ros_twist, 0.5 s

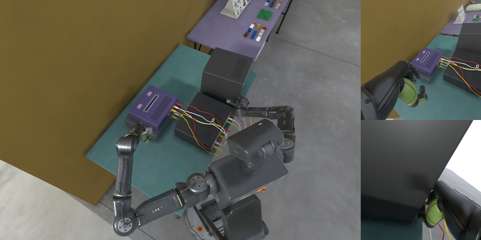R 578 -413 32, 44 -14 -89, 44 -83 35, 0, tips 12 36 105, 20 56 107, 7 45 62, -10 43 56, -22 42 51. L 379 334 420, 0 -42 -91, -100 1 0, 11, tips 18 -29 106, 17 -65 107, 6 -43 74, -10 -40 66, -21 -39 60. Base. Camera -138 370 1391, 47 -20 -86, -39 -92 0

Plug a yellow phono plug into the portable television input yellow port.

right_twist: {linear: {x: -0.013, y: -0.018, z: -0.002}, angular: {x: -0.01, y: 0.00, z: 0.00}}
right_gripper: {position: 0.000}
right_thumb: {thumb_x: -0.016, thumb_y: -0.033, thumb_z: 0.017}
right_index: {index_x: -0.005, index_y: 0.034, index_z: 0.020}
right_middle: {middle_x: 0.000, middle_y: 0.000, middle_z: 0.000}
right_ring: {ring_x: 0.000, ring_y: 0.000, ring_z: 0.000}
right_little: {little_x: 0.000, little_y: 0.000, little_z: 0.000}
left_twist: {linear: {x: 0.002, y: 0.001, z: -0.001}, angular: {x: 0.00, y: 0.00, z: 0.00}}
left_gripper: {position: 0.011}
left_thumb: {thumb_x: 0.000, thumb_y: 0.000, thumb_z: 0.000}
left_index: {index_x: 0.000, index_y: 0.000, index_z: 0.000}
left_middle: {middle_x: 0.000, middle_y: 0.000, middle_z: 0.000}
left_ring: {ring_x: 0.000, ring_y: 0.000, ring_z: 0.000}
left_little: {little_x: 0.000, little_y: 0.000, little_z: 0.000}
cmd_vel: {linear: {x: 0.000, y: 0.000}, angular: {z: 0.003}}
